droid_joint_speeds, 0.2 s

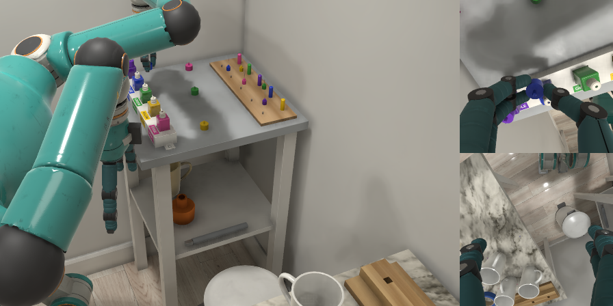R joints 134 81 -58 126 130 -106 -6, 331 -184 241, 0 0 -100, 0 100 0, 126, tips 0 -75 146, 12 74 147, -12 74 147. L joints 135 27 97 121 -107 -86 -29, 284 520 99, 1 0 -100, -1 -100 0, 14, tips 0 16 145, 12 -15 146, -12 -15 146. Torso joints 361. Base. Camera 504 -875 847, 1 80 -60, 100 0 2

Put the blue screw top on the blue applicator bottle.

[0.00, 0.00, 0.00, 0.00, 0.00, 0.00, 0.00, 0.00, 0.000, 0.000, 0.000, 0.000, 0.000, 0.000, 0.000, 0.000, 0.000, 0.03, -0.11, -0.24, 0.41, -0.12, -0.05, 0.20, 1.00, 0.000, 0.000, 0.000, 0.000, 0.000, 0.000, 0.000, 0.000, 0.000, 0.000, 0.000, 0.000, 0.00]
